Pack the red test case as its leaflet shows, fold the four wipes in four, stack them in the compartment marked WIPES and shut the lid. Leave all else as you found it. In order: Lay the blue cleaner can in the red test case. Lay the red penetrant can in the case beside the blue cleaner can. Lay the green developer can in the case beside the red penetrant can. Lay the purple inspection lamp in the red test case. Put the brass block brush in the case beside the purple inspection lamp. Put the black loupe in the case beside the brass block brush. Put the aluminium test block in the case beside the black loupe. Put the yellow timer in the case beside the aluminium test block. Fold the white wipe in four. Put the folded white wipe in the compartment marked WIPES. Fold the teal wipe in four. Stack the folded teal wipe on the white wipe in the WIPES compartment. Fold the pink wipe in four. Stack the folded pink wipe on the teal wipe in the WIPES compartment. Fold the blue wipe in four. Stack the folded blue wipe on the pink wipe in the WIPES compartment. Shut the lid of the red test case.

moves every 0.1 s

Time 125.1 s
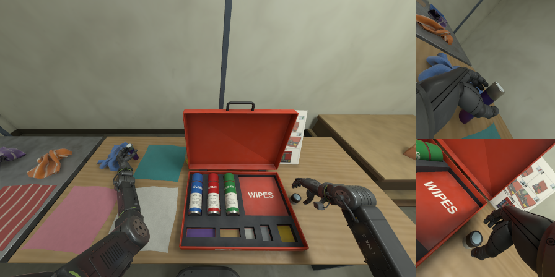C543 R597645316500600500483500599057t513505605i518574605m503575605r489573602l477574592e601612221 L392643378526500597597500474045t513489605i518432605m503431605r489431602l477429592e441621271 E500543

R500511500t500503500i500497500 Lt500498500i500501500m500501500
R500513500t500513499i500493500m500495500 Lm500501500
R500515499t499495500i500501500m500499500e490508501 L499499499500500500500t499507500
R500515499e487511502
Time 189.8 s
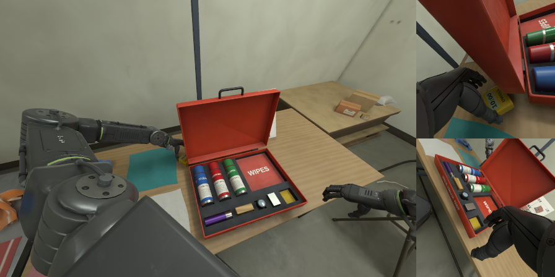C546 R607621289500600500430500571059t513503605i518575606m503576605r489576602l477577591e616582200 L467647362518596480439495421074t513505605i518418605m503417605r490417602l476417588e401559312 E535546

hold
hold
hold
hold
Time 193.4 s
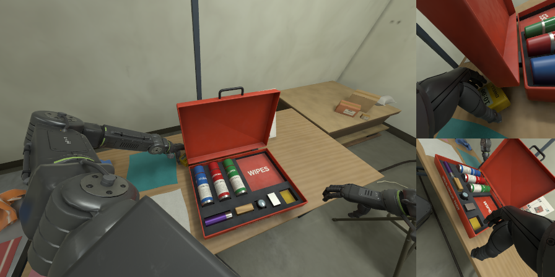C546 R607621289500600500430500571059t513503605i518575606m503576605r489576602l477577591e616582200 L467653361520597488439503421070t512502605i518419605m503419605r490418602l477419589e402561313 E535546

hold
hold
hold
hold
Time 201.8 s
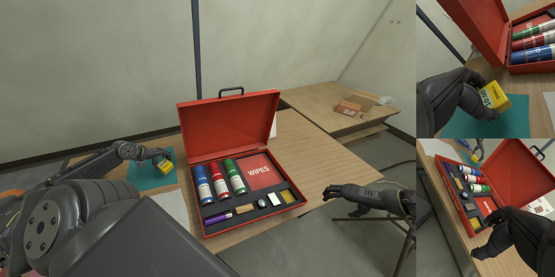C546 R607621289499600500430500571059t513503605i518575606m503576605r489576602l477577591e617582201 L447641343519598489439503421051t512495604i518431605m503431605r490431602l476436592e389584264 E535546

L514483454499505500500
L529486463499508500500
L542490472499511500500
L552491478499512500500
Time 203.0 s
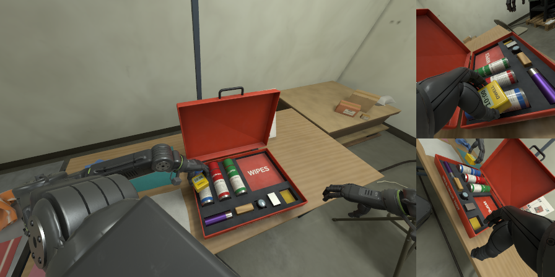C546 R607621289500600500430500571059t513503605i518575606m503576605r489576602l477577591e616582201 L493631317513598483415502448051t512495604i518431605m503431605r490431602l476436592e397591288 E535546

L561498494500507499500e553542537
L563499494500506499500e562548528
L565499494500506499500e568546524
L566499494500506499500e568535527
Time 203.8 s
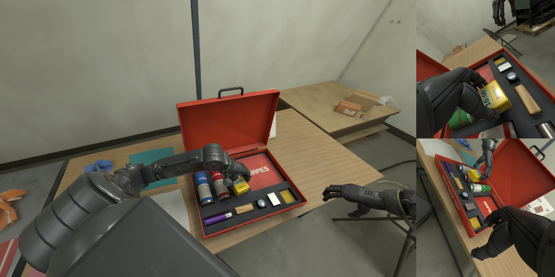C546 R607621289500600500430500571059t513503605i518575606m503576605r489576602l477577591e616582201 L534631314511597481409502460051t512495604i518431605m503431605r490431602l476436592e435610308 E535546

L563499495500506499500e562498522
L563500495500505499500e562496518
L564500496501505499500
L564500496501505499500
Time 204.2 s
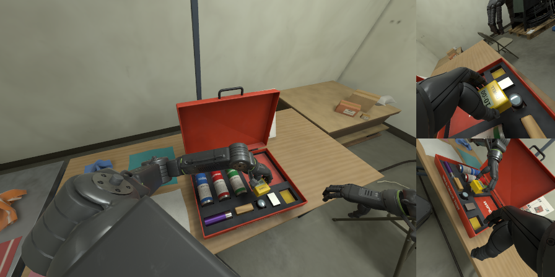C546 R606621289500600500430500571059t513503605i518575606m503576605r489576602l477577591e616582200 L552631313510597480406502465051t512495604i518431605m503431605r490431602l476436592e455610315 E535546

L563501496501505499500
L560503496500505499500
L554506497
L548510497
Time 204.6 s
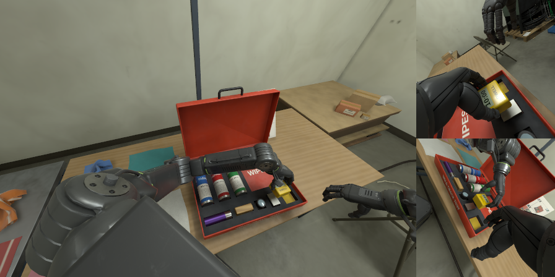C546 R606621289499600500430499571059t513503605i518575606m503576605r489576602l477577591e616581200 L574633312509597479404502470051t512495604i518431605m503431605r490431602l476436592e474608314 E535546

L540515498501501499500
L532520499
L522523500
L514524500
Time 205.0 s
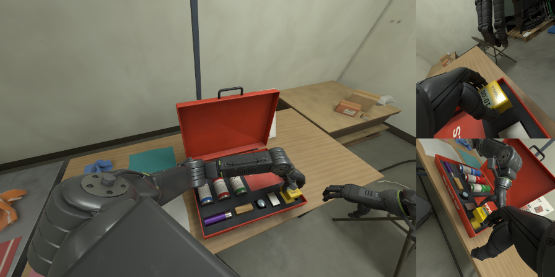C546 R606621289499600500430499571059t513503605i518575606m503576605r489576602l477577591e616581200 L586639311509597479404503471051t512495604i518431605m503431605r490431602l476436592e485607311 E535546

L507521500
L502517500500500500500
hold
hold
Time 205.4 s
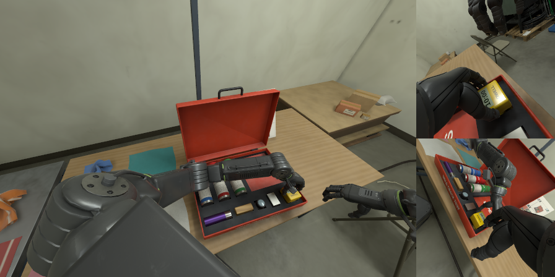C546 R606621289499600500430499571059t513503605i518575606m503576605r489576602l477577591e616581200 L588645312509597479404503472051t512495604i518431605m503431605r490431602l476436592e486608308 E535546

L499501500i499509500r501503499
hold
hold
hold
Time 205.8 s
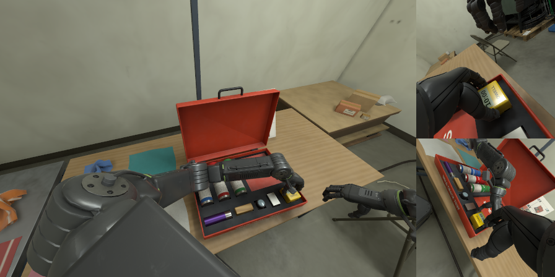C546 R606621289499600500430499571059t513503605i518575606m503576605r489576602l477577591e616581200 L588645312509597479404503472051t512495604i517432606m503431605r490431602l476436592e487608308 E535546

hold
hold
L498498500
L497498501
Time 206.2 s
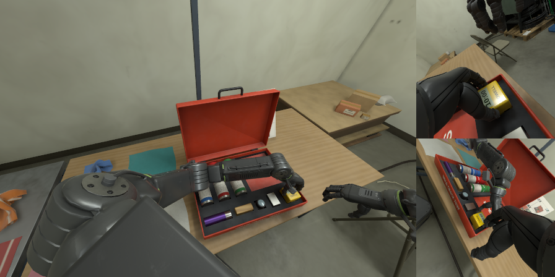C546 R606621289499600500430499571059t513503605i518575606m503576605r489576602l477577591e616582200 L588645312509597479404503472051t512495604i517432606m503431605r490431602l476436592e487608308 E535546

hold
L498499500
hold
hold
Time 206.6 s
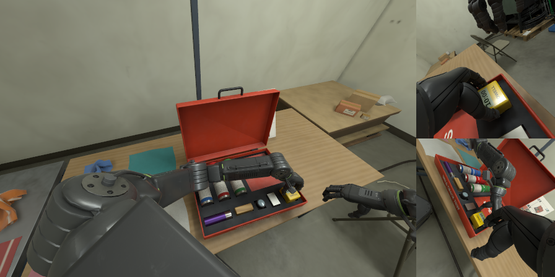C546 R606621289499600500430499571059t513503605i518575606m503576605r489576602l477577591e616581200 L587645312509597479404503472051t512495604i517432606m503431605r490431602l476436592e486608309 E535546

hold
hold
hold
hold
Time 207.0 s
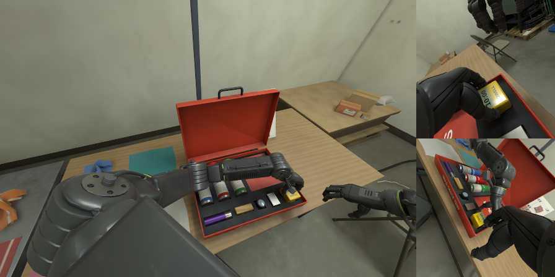C546 R606621289499600500430499571059t513503605i518575606m503576605r489576602l477577591e616581200 L588645312509597479404503472051t512495604i517432606m503431605r490431602l476436592e486608309 E535546

hold
hold
hold
hold
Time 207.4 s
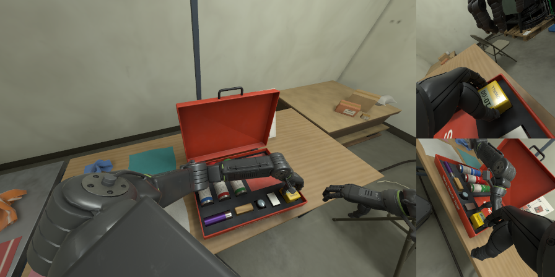C546 R606621289499600500430499571059t513503605i518575606m503576605r489576602l477577591e616581200 L588645312509597479404503472051t512495604i517432606m503431605r490431602l476436592e486608309 E535546

hold
hold
hold
hold
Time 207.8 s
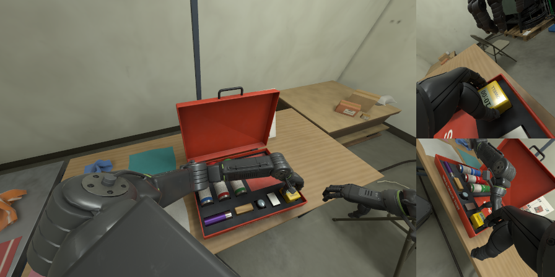C546 R606621289499600500430499571059t513503605i518575606m503576605r489576602l477577591e616581200 L588645312509597479404503472051t512495604i517432606m503431605r490431602l476436592e486608309 E535546

hold
hold
hold
hold
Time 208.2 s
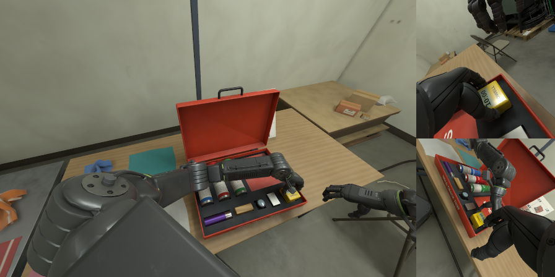C546 R606621289499600500430499571059t513503605i518575606m503576605r489576602l477577591e616581200 L588645312509597479404503472051t512495604i517432606m503431605r490431602l476436592e486608309 E535546

hold
hold
hold
hold
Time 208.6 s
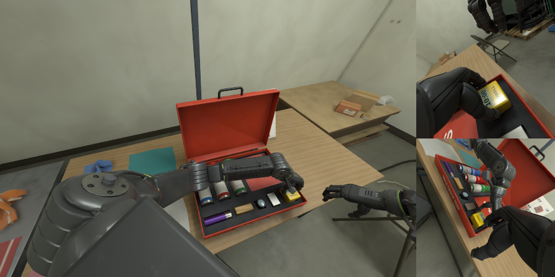C546 R606621289499600500430499571059t513503605i518575606m503576605r489576602l477577591e616581200 L588645312509597479404503472051t512495604i517432606m503431605r490431602l476436592e486608309 E535546

Li500509499m501505500r499502500
hold
hold
hold
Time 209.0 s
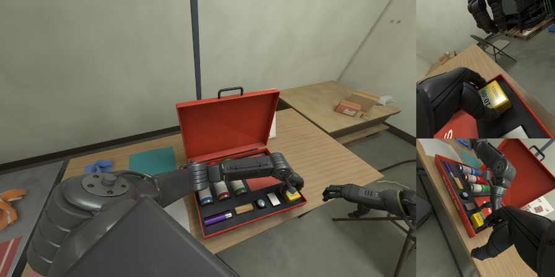C546 R606621289499600500430499571059t513503605i518575606m503576605r489576602l477577591e616581200 L588645312509597479404503472051t512495604i517432606m504431606r489431602l476436592e486608309 E535546

hold
hold
hold
hold
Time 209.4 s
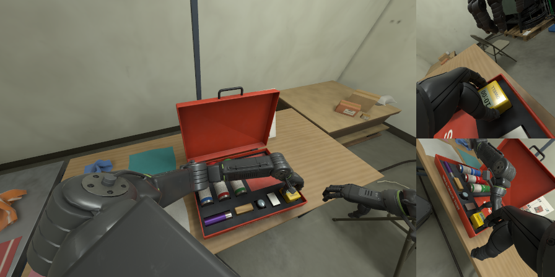C546 R606621289499600500430499571059t513503605i518575606m503576605r489576602l477577591e616581200 L588645312509597479404503472051t512495604i517432606m504431606r489431602l476436592e486608309 E535546

hold
hold
hold
hold
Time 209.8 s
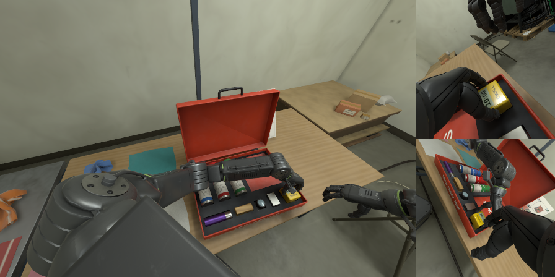C546 R606621289499600500430499571059t513503605i518575606m503576605r489576602l477577591e616581200 L588645312509597479404503472051t512495604i517432606m504431606r489431602l476436592e486608309 E535546

hold
hold
L499500500
L498501500
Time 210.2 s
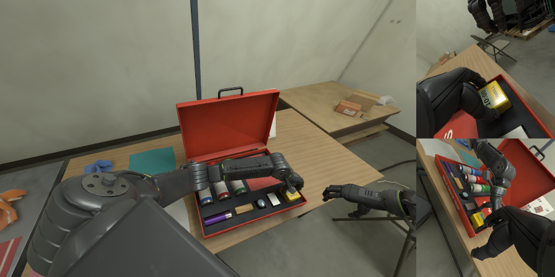C546 R606621289499600500430499571059t513503605i518575606m503576605r489576602l477577591e616581200 L588645312509597479404503472051t512495604i517432606m504431606r489431602l476436592e486608309 E535546

L498503500
L498504500
L499505500
L499504500
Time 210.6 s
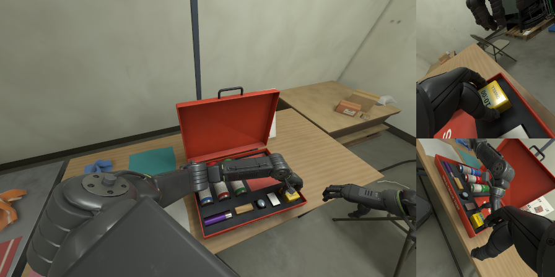C546 R606621289499600500430499571059t513503605i518575606m503576605r489576602l477577591e616581200 L587647312509597479404503472051t512495604i517432606m504431606r489431602l476436592e486609308 E535546

L499504500
L498506500
L498506500
L498506500
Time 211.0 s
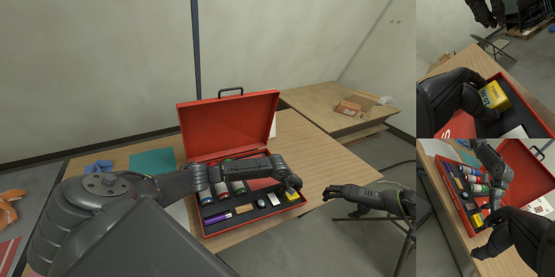C546 R606621289499600500430499571059t513503605i518575606m503576605r489576602l477577591e616582201 L588648312509597479404503472051t512495604i517431606m504431606r489431602l476436592e487609308 E535546

L498505499
L498504499
hold
hold
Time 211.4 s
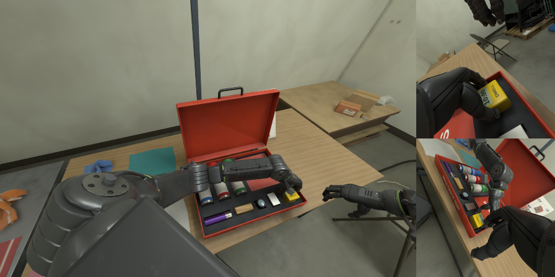C546 R606621289499600500430499571059t513503605i518575606m503576605r489576602l477577591e616582201 L588648312509597479404502472052t513495604i517431606m504431606r489431602l476436592e487609308 E535546

hold
hold
hold
hold
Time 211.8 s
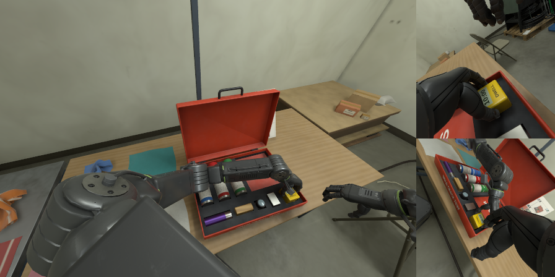C546 R606621289499600500430499571059t513503605i518575606m503576605r489576602l477577591e616582201 L588648312508597479404502472052t513495604i517431606m504431606r489431602l476436592e487609308 E535546

hold
hold
hold
hold
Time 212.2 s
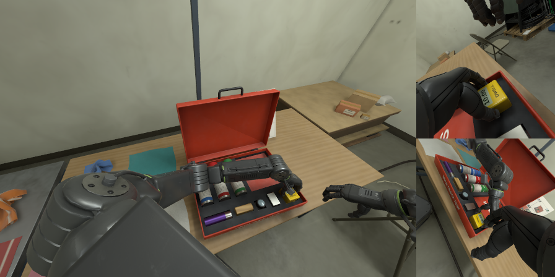C546 R606621289499600500430499571059t513503605i518575606m503576605r489576602l477577591e616582201 L588648312508597479404502472052t513495604i517431606m504431606r489431602l476436592e487609308 E535546

hold
hold
hold
hold
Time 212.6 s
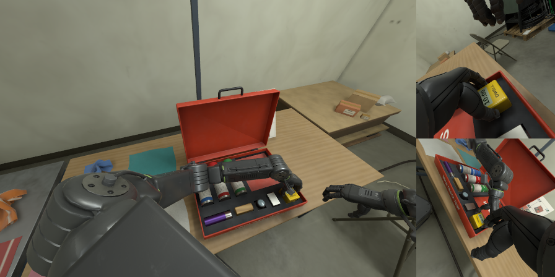C546 R606621289499600500430499571059t513503605i518575606m503576605r489576602l477577591e616582201 L588648312508597479404502472052t513495604i517431606m504431606r489431602l476436592e487609308 E535546

hold
hold
Lt500483499m499505499r501503500
hold
